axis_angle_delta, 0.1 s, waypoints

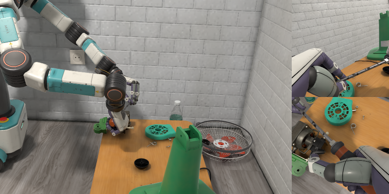R 521 -465 364, -55 43 -72, 78 -5 -63, 0, tips 83 39 96, 18 29 77, 6 28 79, -8 26 77, -20 29 75. L 634 -331 402, 8 -60 -79, -80 44 -42, 0, tips 15 -44 121, 21 -55 121, 4 -48 122, -13 -47 119, -28 -50 106. Camera 435 -1469 951, 20 89 -41, 98 -20 4

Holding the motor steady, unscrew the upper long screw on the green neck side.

right position: 0.0 -0.1 0.1; rotation: 0.48 0.69 -0.54 0.3; thumb: 0.0 0.0 0.0; index: 0.3 0.2 -0.2; middle: 0.0 0.0 0.0; ring: 0.0 -0.1 0.0; little: 0.1 0.0 0.0
left position: 0.0 0.0 0.0; rotation: 0.59 -0.48 -0.65 0.2; thumb: 0.2 -2.2 -1.2; index: -0.1 2.0 -0.9; middle: 0.1 0.6 -0.4; ring: 0.0 0.0 0.0; little: 0.0 0.0 0.0
